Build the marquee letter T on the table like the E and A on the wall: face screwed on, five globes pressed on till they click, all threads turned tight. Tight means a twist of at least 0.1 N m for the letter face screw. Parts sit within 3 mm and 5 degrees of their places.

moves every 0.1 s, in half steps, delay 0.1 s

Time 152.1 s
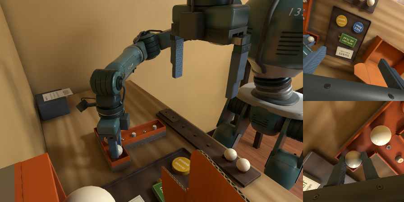C528 R469607365499600500506500600031e492547436 L518543337500600500562500421110e589501318

R500526500
R500510500
R500502500
R500496500
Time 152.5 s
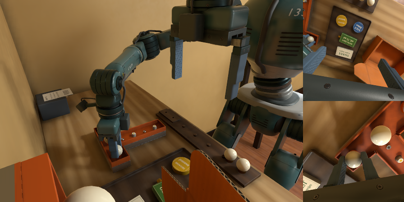C528 R469607365499600500506500600031e492547437 L518543337500600500562500421110e589502318

R500494500
hold
hold
R500498500
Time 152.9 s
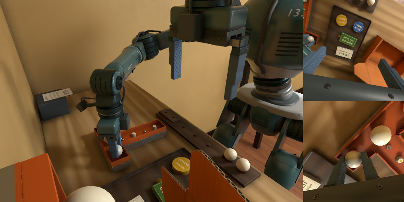C528 R469607365499600500506501600031e492547437 L517543337500600500562500421110e589501319

R500502500502500499515
hold
hold
hold
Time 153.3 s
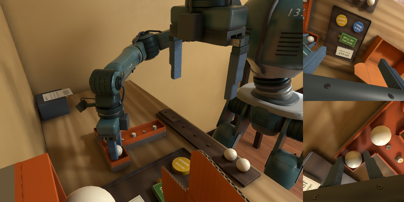C528 R469607365500600500506500600045e492547437 L517543337500600500562500421110e589501319

R500498500
R501484502
R506468501500498500500
R526456507500490500500
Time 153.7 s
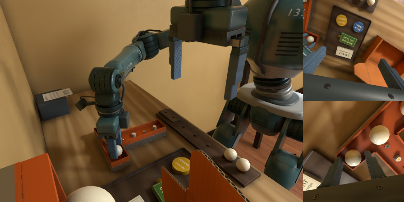C528 R469605365500600500506500600046e492546437 L517543337500600500562500421110e589501319

R549452513500478500500
R575464521500464500500
R592482524500454500500
R602498525502450499500
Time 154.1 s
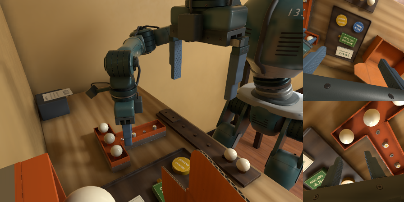C528 R481596368499600499487500599046e489543442 L517543337500600500562500421110e589501319

R604504525502448499500
R606504520502448499500
R603502512502450499500
R605504501502448499500
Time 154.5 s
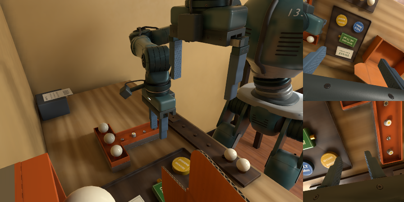C528 R503596373500600500451500587046e488545447 L517543337500600500562500421110e589501319

R604504492500448500500e511498462
R604504480500448500500
R601502473500450500500
R600502467502450499500
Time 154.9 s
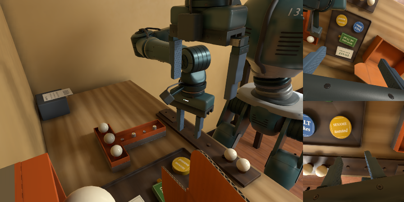C528 R525597370499600500423500563046e491545440 L517543337500600500562500421110e589501318

R599502465502450499500
R593504466502452499500
R581508471500456500500
R558514479500466500500
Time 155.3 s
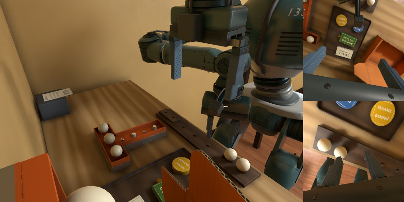C528 R545597363500600500405500532046e498545424 L518543337500600500562500421110e589501318

R533518488500480500500
R513512494499490498500
hold
hold
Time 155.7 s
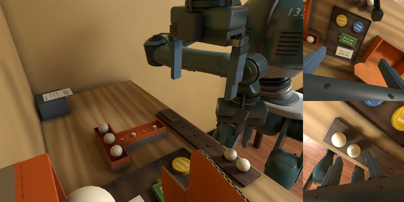C528 R551600361500600500402500519046e502547418 L517543337500600500562500421110e589501318

hold
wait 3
R498500501
hold
hold
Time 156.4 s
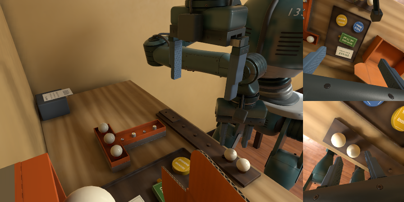C528 R551600361500600500402500519046e502547419 L517543337500600500562500421110e589501318

hold
R500512500
R500526500
R500538500
R502542499
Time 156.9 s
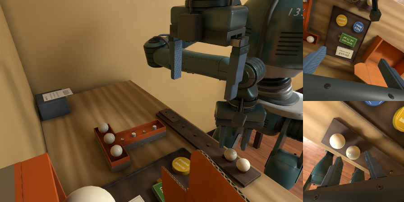C528 R551603361500600500402500519046e502548419 L517543337500600500562500421110e589501318

R500536500
R501528502
R500516500
hold
